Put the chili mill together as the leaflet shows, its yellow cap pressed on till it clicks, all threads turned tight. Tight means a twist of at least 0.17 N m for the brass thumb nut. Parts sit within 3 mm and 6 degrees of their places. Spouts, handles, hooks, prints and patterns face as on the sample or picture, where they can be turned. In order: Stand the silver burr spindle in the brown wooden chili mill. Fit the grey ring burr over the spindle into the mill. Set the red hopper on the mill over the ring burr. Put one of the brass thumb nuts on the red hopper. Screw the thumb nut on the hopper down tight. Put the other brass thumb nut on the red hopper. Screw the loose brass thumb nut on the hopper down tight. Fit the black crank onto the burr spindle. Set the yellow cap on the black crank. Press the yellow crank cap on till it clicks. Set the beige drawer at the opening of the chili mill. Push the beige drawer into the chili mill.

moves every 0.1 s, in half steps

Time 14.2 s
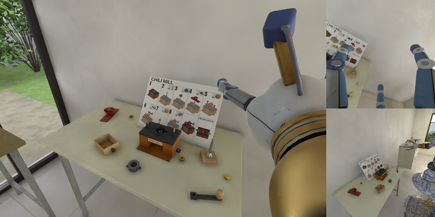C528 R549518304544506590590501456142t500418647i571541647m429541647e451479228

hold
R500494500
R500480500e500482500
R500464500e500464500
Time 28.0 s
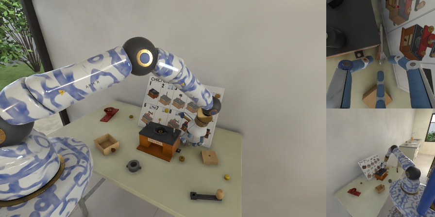C528 R540620396483593532593504537041t500472647i525514647m475514646e488515351

R495524509
R497522506
R497518506
R498510504
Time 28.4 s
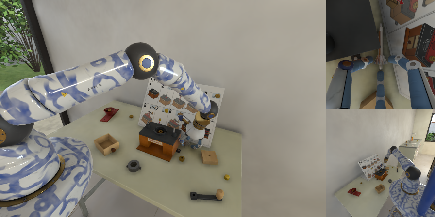C528 R539625398483593532593504537041t500472647i525514647m475514646e489518352

hold
hold
Rt500503500i497498500m502499500
Rt500505500i495497500m504498500
hold
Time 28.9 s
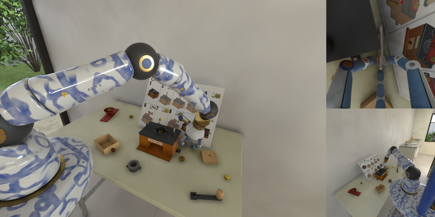C528 R539625398483593532593504537036t500474647i523513647m477513646e489518353

Rt500505500i495497500m504498500
Rt500505500i499500500m504498500
Rt500505500m504498500
Rt500499500m504498500
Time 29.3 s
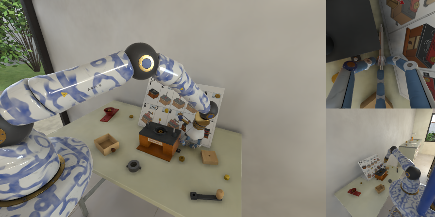C528 R539625398483593532593504537029t500479647i521512647m481511647e489518353

Rt500501500i497498499m501499500
Rt500505498i491494496m506497497
Rt500509496i488493494m509495495
Ri489493495
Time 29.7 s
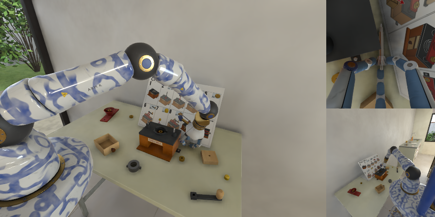C528 R539625398483593532593504537026t500480647i520512647m482510646e489518353

Rt500508497m509495496
Ri489494495
Rm510495495
Rt500508497i488494495
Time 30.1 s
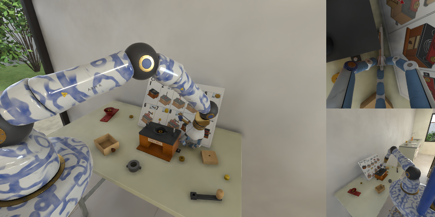C528 R539625398483593532593504537026t500481646i519511646m482510646e489518352

R500498498500500498500i488493495m511495495
R505492495497500494500
R509484491491502491500i487493495
R512480485491502491500t500509496
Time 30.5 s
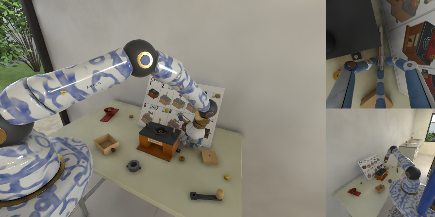C528 R540623396487595529593502537025t500481646i519511647m482510646e488516353

R514480482491504491500i486493494m512494494
R519484474493510491500t500510495i485493493m514494493
R520488472495518493500
R521490464495528495500
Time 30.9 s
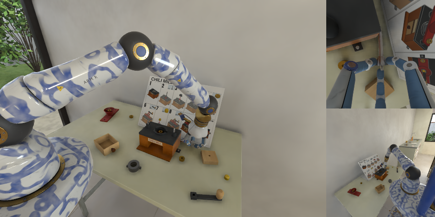C528 R545620391494597525596498529025t500482646i519511647m482510646e486511353

R515494458496536498500
R506496454498544498500
R498498453500548498500
R486498452500548498500
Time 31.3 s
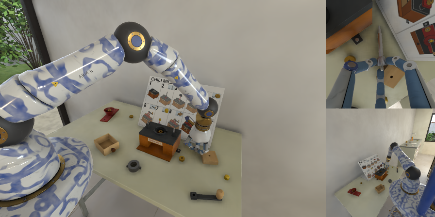C528 R547620382504597524600497498024t500482645i519511647m482510646e484506352

R478498449500548498500
R473500446500546498500
R469500444502544500500
R469500444502540500500t500508497i484494493
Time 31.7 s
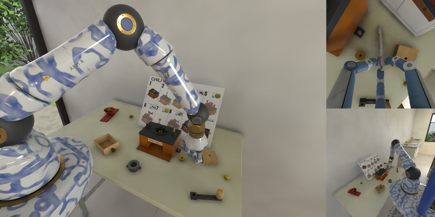C528 R542620370513597522593496464024t500482645i519511647m482510646e480498348

R467502441502536500500
R467504443502532500500e494474469
R467504443504530499500e497476459
R467506445506528499500
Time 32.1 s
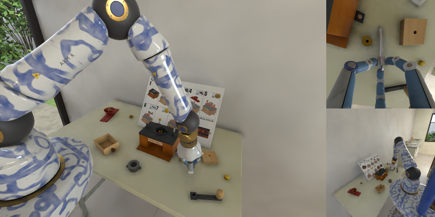C528 R535621357519596521581497441024t500482646i519512647m482510646e479492340

R468512448508522499500
R474516454510514499500
R478518463510508497500m514496494
R479520473512502498500
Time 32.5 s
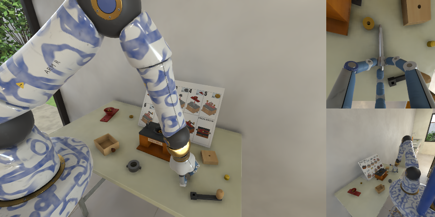C528 R529624348524594525572500431025t500482646i519512647m482509646e483491318

R488512480512500498500i484493492m516496493
R495504489
hold
hold
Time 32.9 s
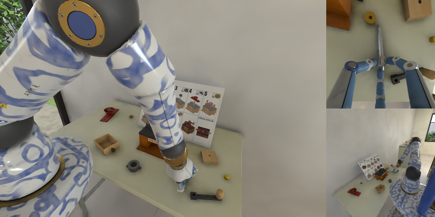C528 R528625345525592530572503431024t500483645i519512647m483509646e484495300

hold
R500500500
hold
R500500500t500505498m515497494
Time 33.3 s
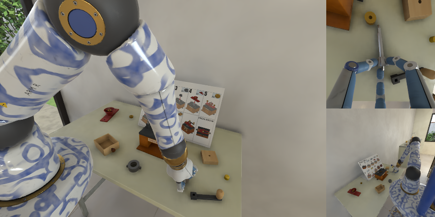C528 R528625345525592530572503431023t500484645i520513647m483509646e484495300

hold
Rt500504498i485493493m513496494
Rt500502499i494497498m506499498
R502502500t500499500i501500500m499500500
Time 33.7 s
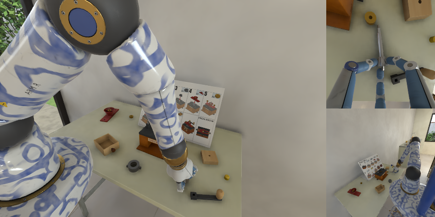C528 R528625345525592530572503431024t500483645i520513647m482509646e484494301

R502502500502502498500t500499500i501501500m499501500
Rt500498500i501501500m498501500
R500500498500500500500t500498500i501501500m498502500
Rt500495500i503502499m496503500
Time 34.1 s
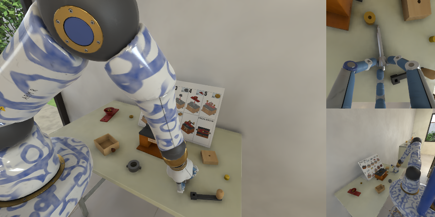C528 R528625345525592530572503431030t500481645i523514647m480510646e484496298

Rt500492500i504502499m496503500
Rt500492501m496503501
Ri501500500
Ri499499500
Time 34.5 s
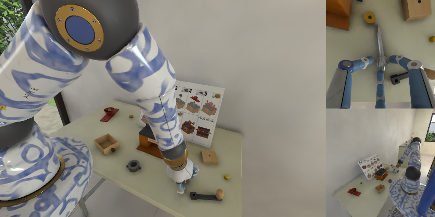C528 R528625345525592530572503431041t500473646i526516646m476513647e484496298

R500488500
R500476500i499499500
R501472506494494501500
R508472513487486504500e472456656
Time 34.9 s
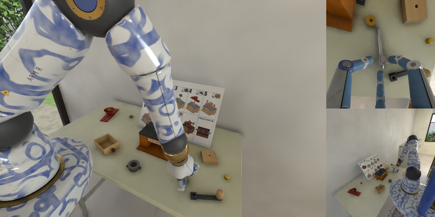C528 R528620346524593529574502433040t500472646i525515646m476514647e482490309

R511468522483484504500
R513474526477476507500t500499500
R516482532468464510500
R519496543462458515500
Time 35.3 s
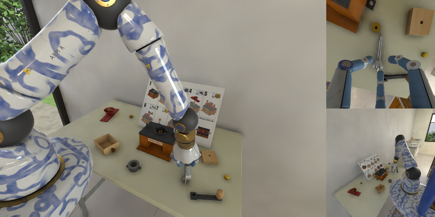C528 R531616352512598515587496452041t500471646i525515646m476514647e475487340

R519510545460456517500
R517520538468462516500
R514522532478472513500
R508516519487482508500
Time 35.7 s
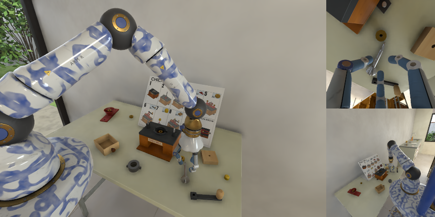C528 R534620359500600495597499476041t500471646i525515646m476514647e474500359

R503508508
hold
hold
R498510502502496500500
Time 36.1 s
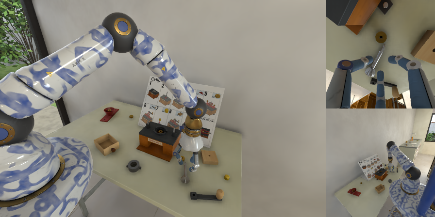C528 R534621360499600494598499478041t500471646i525515646m476514647e475502361

R494522501504492501500
R496526499504492501500
R498524500t500502500i498499500m503499500
R498522502502498500500t500501500m503499499
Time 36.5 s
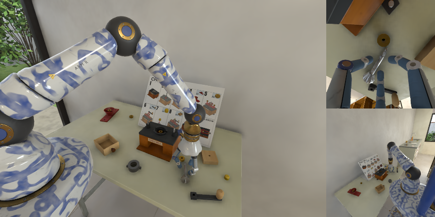C528 R533626360499600496598500483039t500472646i524514646m477513647e477504360

R498518502t500506498i492495497m509495496
R500508500t500503500i498498500m501499500
R500502498t500504499i495497498m505497498
Rt500499501i502501501m497502502
Rt500503501i498499501m502499501
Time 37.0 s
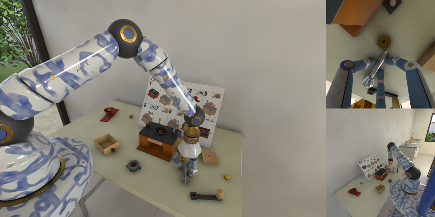C528 R533628360499600496599500483029t500476646i519511645m482511645e478505360

R500500500
Rt500504500i498499501
Rt500505500i497498500m504498500
Rt500505500i496498500m504498500
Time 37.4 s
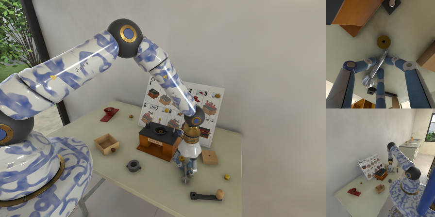C528 R533628360499600497599500483024t500480646i518510646m483510646e478505359

Rt500504500m504498500
Rt500505500i497498500m504498500
Rt500499500i497498500m504497500
Rt500499500i497498501m504497500
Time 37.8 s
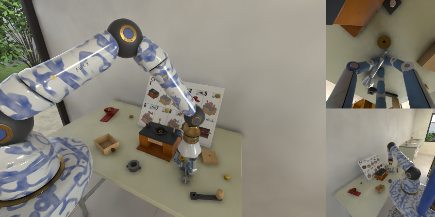C528 R533628360499600497599500483016t500484647i514509646m487509647e478505359

Ri501500501m505496500
Ri502501500m505496500
Rm505496500
Rm506496499
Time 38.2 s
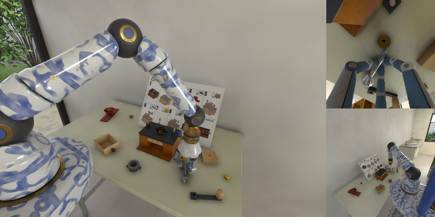C528 R533628360499600497599500483015t500482647i515508646m491506648e478505359

Rt500506498i494497498m506495496
Rt500512495i487493494m512492492
Rt500517492i481489489m517488487
Rt500516492i486491491m514487488
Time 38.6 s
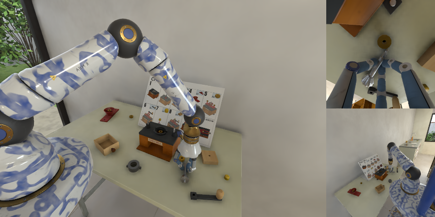C528 R533628360499600496599500483006t500484646i508506644m496506646e478505360

Ri487491491m516487487
hold
hold
R500490500
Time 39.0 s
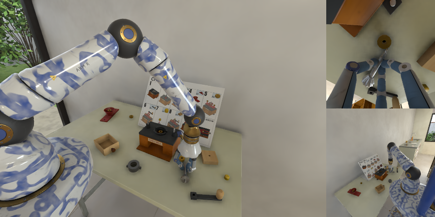C528 R533628360499600497599500483005t500484646i508505643m496505646e478505359

R500476500500500498500
R500458502507502495500
R497444506515504494500
R495446505524504501500i487493492
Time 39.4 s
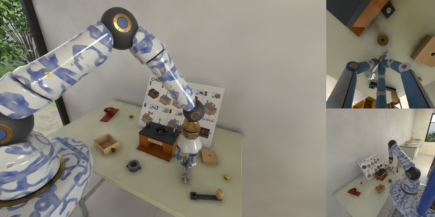C528 R533620361502600502598498482003t500485646i508505643m497505645e475498356

R495454505531504508500m515489488
R495462505535506508500
R493466507538508505500
R493470507536508501500t500496503i503505504m498501502
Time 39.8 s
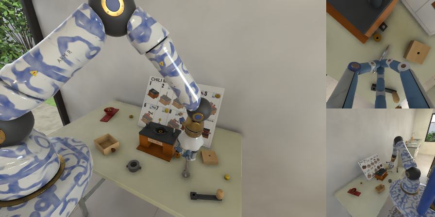C528 R531611363499596527597507478000t500491643i508501643m497502644e477490341

R498482504522504501500t500498503i501503504m500500502
R500494502508502501500t500500503i500503503m500500502
Rt500503501i497500501
Rt500505500i495498500
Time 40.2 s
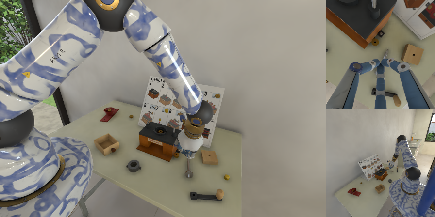C528 R531608364499593536597510476002t500489647i510505647m495503647e478488335

Rt500506500i495498500
Rt500505499i496498499m502499499
Rt500505497i493497496m506496496
Rt500505497i493496496
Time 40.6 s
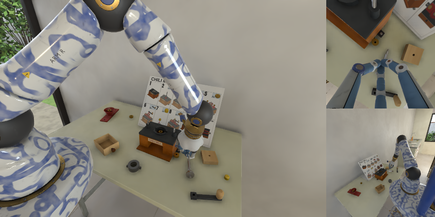C528 R531608364499593536597510476000t500492647i507504647m495504648e478488335

R500500498492490497500t500502498i496498497m503497497
R502502496483476494500t500495500i503502499m496502499
R504502497471466492500t500490499i508505499m490506499
R502502496460464495500t500490500i509506500m489506500
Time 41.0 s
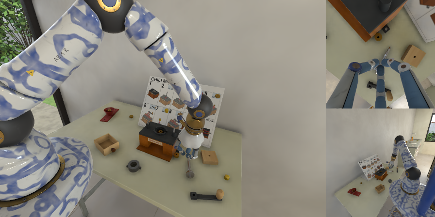C528 R532609363498598521600503494011t500485646i511506646m490506646e476489341

R502500498456464498500
R504500501454462500500
R504502501451462504500
R502504500451464508500
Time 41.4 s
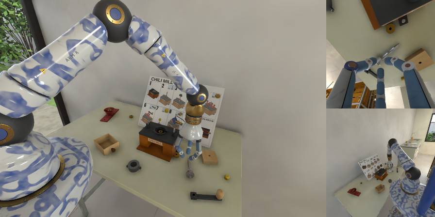C528 R532609361495599486598508521023t500481647i517510647m483510647e472495357

R504504501454466510500
R504504501458468511500
R502504502460470513500
R502504502464472516500
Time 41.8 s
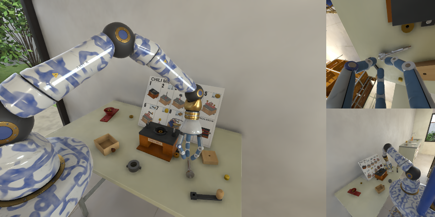C528 R532610361494589455589526538023t500481647i517510647m483510647e471507369

R502504502465472518500
R502506502467472520500
R502506502469472522500
R504506502470472526500
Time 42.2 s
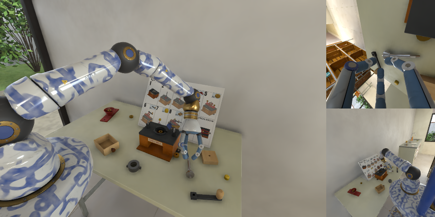C528 R533611360493574434573549547023t500481647i517510647m483510647e472520375

R504508502474468533500
R504512502479466538500
R506512501489464541500
R508514501498464544500
